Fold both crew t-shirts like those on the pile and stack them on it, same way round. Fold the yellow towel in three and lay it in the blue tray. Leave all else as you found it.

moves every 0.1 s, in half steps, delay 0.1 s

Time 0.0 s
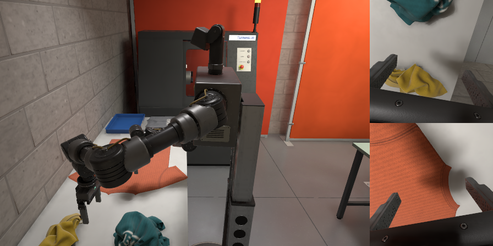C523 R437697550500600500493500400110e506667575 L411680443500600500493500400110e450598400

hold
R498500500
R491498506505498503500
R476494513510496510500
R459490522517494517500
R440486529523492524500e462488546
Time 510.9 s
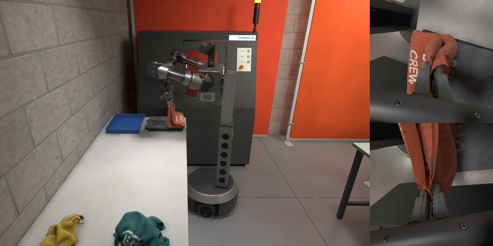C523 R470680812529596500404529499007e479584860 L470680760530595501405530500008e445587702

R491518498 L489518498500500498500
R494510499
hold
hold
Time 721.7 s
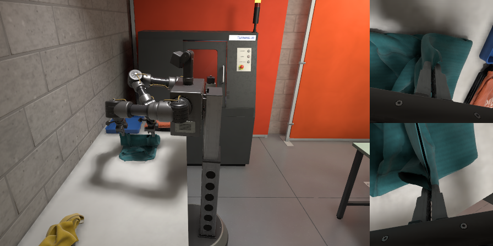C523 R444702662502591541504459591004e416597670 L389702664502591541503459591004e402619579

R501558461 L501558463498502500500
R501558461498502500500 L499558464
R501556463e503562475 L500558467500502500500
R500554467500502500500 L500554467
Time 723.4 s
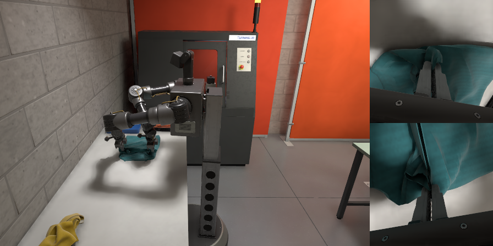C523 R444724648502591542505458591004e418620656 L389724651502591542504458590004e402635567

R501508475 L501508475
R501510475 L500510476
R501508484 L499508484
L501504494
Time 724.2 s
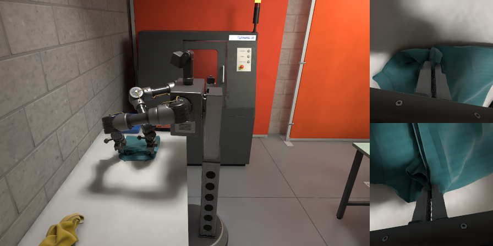C523 R444726644502591542504458591004e419622652 L389726646502591542504458590004e402636563

R500500500500500500520 L500500500498500500520
hold
hold
hold
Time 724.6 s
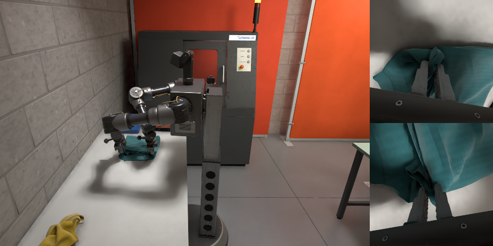C523 R444726644502591542504458591020e419622652 L389726646502591542504458591020e402636563

hold
hold
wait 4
R498498488492500501526 L502498489492500500526
R496494478482500501500 L504494479484500501500
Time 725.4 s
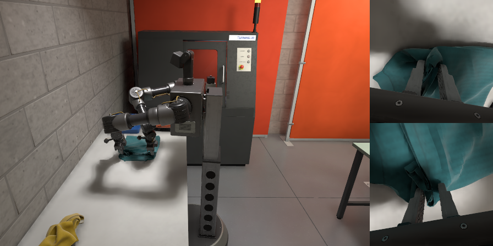C523 R444726644502591542504458591024e419622652 L389726646502591542504458591024e402636563

R493488473476500500500 L505488473478500500500
R496484476474500501500 L505484475476500500500
R494478481476500500500 L506480478476500500500
R495474483476500500500 L505474485476500502500e500454543
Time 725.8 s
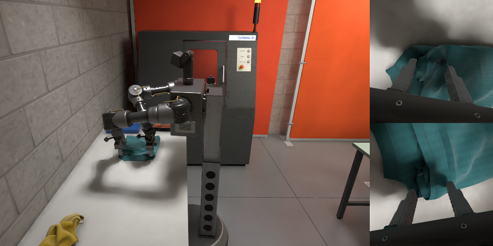C523 R443724639501595530505470595050e417619658 L389724642502595530504470595050e401631567

R496470489480500502500 L506470489478502502500e501458540
R497470493482500501500 L505468493482500501500e501464538
R498478498 L503478495488500500500e502476524
Le501488516
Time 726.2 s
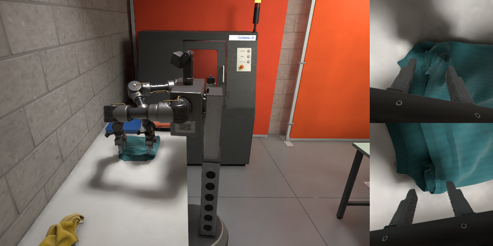C523 R442719637500599516505484599050e415615666 L391719640501599517505483598050e401624574

hold
hold
hold
R499502504500500500520 L501502504500500500538
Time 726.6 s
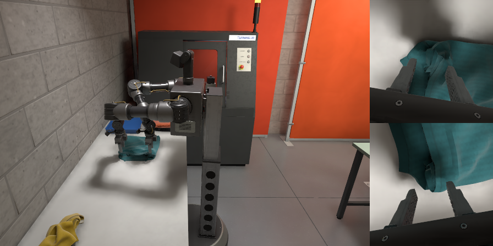C523 R442717637501599515505485599050e415613668 L390717639500599514505486599050e401622575

R498506511 L500506508
R497512517 L498510513
R495514519 L499514514498500498500
R495518517 L498518513
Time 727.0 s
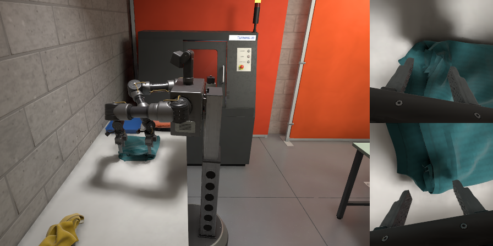C523 R442718638500599514505485599070e415614669 L390718640501599514505486599066e402623577

R496520513 L500522508
R499524506 L499524504
R500524500502500500500e501532504 L498524500
R499526496e503542504 L499526496
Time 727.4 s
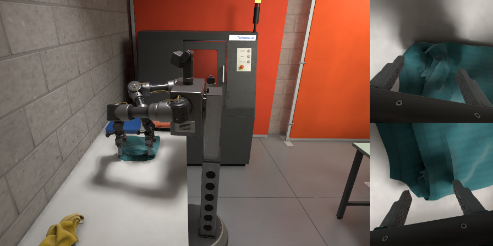C523 R441722641501599514505486599070e414617672 L390722642501599513505487599088e403626580

R501526494e502538502 L501526494
R500526490e504534497 L500526490
R501522486e504524489 L501522486
R501520484 L501520484
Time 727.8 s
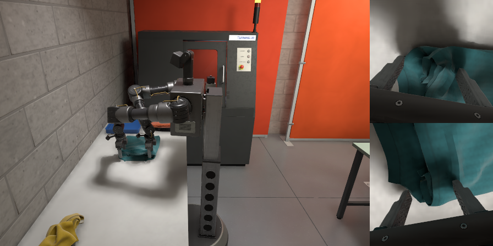C523 R441727640501599515505485599070e415625672 L390727641501599513505487599088e403629580

R501518486 L501518486
R500518490 L500516490
R501514494 L499514494
L499508496498500500500
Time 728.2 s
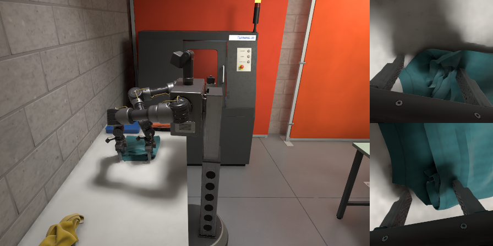C523 R441731637501599515505485599070e416628670 L390731639501599513505487599088e403632578

hold
hold
L502500500
hold
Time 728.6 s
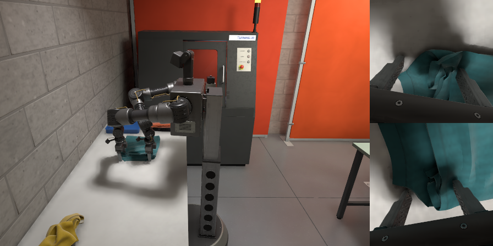C523 R441732637501599515505485599070e416629669 L390732638501599513505487599088e404632578

hold
L500502500
hold
R500502500 L500504500
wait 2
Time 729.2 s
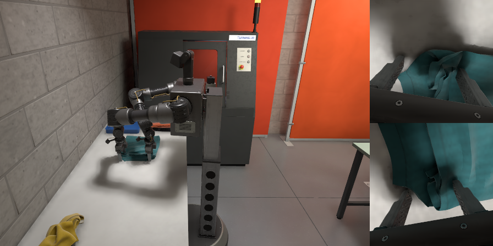C523 R441732637501599515505485599070e416629669 L390732638501599513505487599088e404633578

L500502500
hold
hold
L500502500
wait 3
R500500500500500500489 L500502502502500500484
R499502504 L501502504
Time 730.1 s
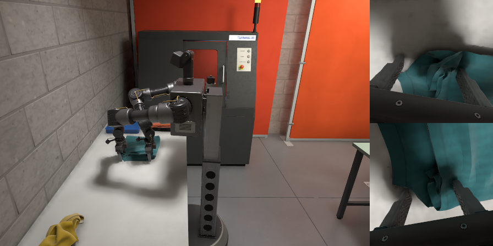C523 R441732637501599515505485599070e416629669 L390733638501599513505487599088e404633578

R499502506502500500500 L500502508504500499500
R500502508504500499500 L500504510
R499502506 L500502508502500502500
hold
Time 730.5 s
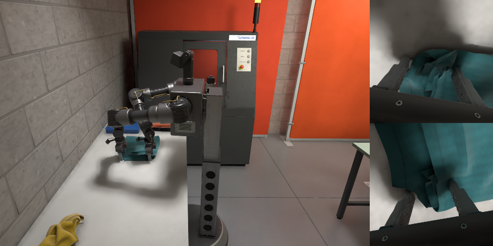C523 R441732638501599517505483598059e416629669 L390733639501599514505486599073e404633578

hold
hold
hold
R500500502502500502490 L499502504502500500490
R501500506504500501500 L498504511506500499490
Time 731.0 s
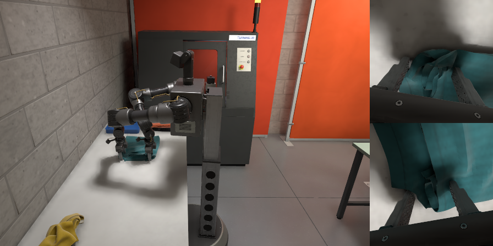C523 R441733638501598517505483598059e416629669 L390733640501599514505486599072e404633578

R501502508504500501500 L498504513508500499490
R500502508506502499500 L498502513
R499500506 L500502510504500499497
R499500504
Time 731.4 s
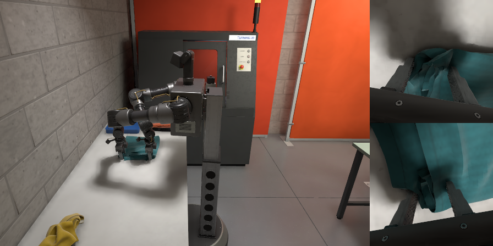C523 R441733639501598521505479598049e416629668 L390733642501598518505482598056e404634578

hold
L499504504
hold
hold
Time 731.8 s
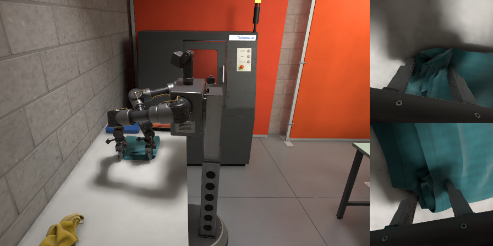C523 R441733640501598521506479598049e416629668 L390733642502598518505482598056e404634578

L499504504502500502500
hold
R500500502500500500490 L499504504502500500490
R501502504502498500500 L499502506504500499490
R499502506504498501500 L500502510508500500490
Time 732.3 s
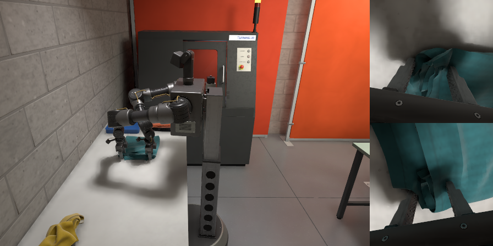C523 R441733640501598521506479598049e416629667 L390733642501598518505482598056e404634578

R499502506506498501500 L501504514511500502500
R499500504506500499500 L500502508508500500497
hold
R501500504502500500500
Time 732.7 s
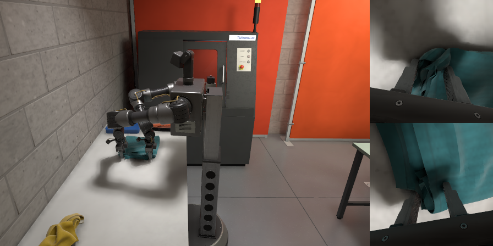C523 R441733640501597524505476597039e417629666 L390732643501597523505477597043e403635576

hold
hold
R498502500
hold
hold
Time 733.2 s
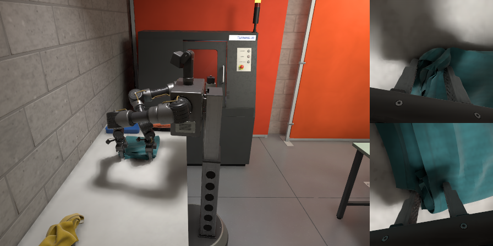C523 R441733641501597525504475597039e417629665 L390732644501597523505477597044e403635575

R498502502502500500493 L499504506504500501490
R499502504504500499500 L500504508506500501500
R499502506506500499500 L500504512510500500500
R499500504506500499500 L500502508510500500497
R499500504506500499500
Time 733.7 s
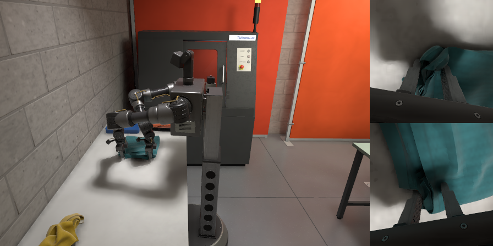C523 R441733641501596527504473596032e417630664 L390732645501596526505474596034e403636574

L501502504504500499500
hold
hold
R498502502502502500492 L501504504502500500494
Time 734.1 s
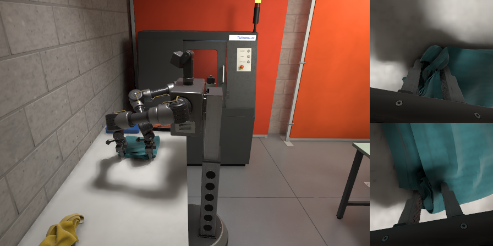C523 R441732642502595530504470595032e417630663 L390732645501596530505470595031e403636572

R499502504504502499500 L499504506506500499500
R501502506508500500500 L499502506508500500500
R501500506510500500500 L501502506510500500500
R501500504510500500500 L501504506510500500500
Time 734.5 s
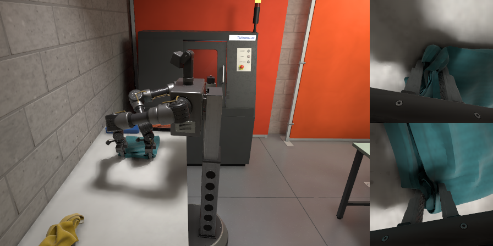C523 R441733642502595532505468595025e417630662 L390732646501595532505468595026e403637571

hold
hold
L501506504502500500497
L501506504502500500509
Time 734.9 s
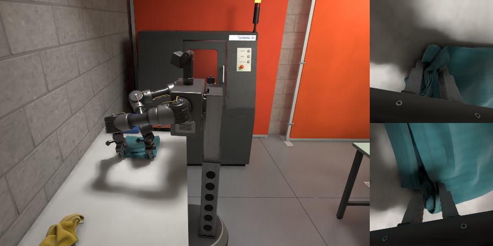C523 R441732643502593536505464593025e418630659 L390732646501593536505464593026e403638568

hold
hold
hold
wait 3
R498502502502500500495 L501506504500500500495
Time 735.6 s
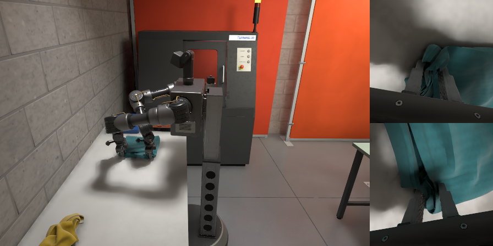C523 R441732643502593536505464593025e418630659 L390732646501593537505463593025e403638568

R499502504506500499500 L501504504504500499500
R499502506508500500500 L501504504508500499500
R501500504510500500500 L498504502510500498500
R501500504510500500500 L498506502510500498500
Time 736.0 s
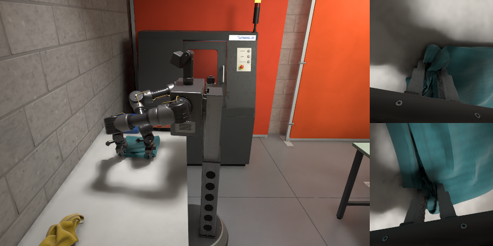C523 R441732643502592539505461592020e419631658 L390732647502592540504460592021e403639567

R500502502508500499500
R498502502
hold
hold
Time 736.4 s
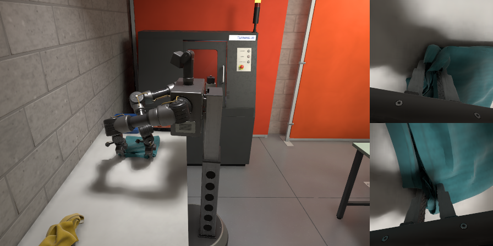C523 R441732643502590543505457590020e420631655 L390732647503590543504457590021e403640564

hold
R498502502500500500490 L499506504500500500490
R498502502500500500490 L499506504500500500490
R498502502500500500490 L499506504500500500490
L499506504500500500491
R500502502500500500494 L500508498500500500493
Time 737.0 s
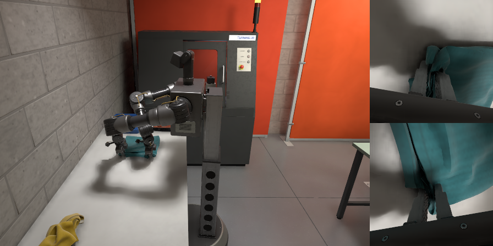C523 R441732643502590543505456590011e420631654 L390732647502590543504457590014e403640565

R500502500500500500495 L502508498500500500494
R500502500500500500495 L501510496498500500495
R498502500 L499510496498500500495
L499510496496500501495
